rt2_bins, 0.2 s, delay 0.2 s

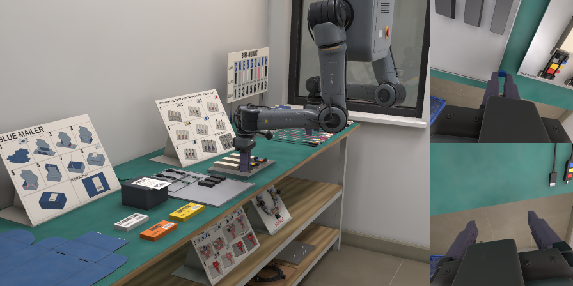R 250 -300 911, 0 0 -100, 0 -100 0, 94. L 329 228 862, 0 0 -100, 11 -99 0, 13. Base. Camera -551 2058 1476, 47 -85 -25, -87 -49 1

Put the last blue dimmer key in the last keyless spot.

0 128 128 128 128 128 128 0 140 102 126 128 128 121 230 128 128 128
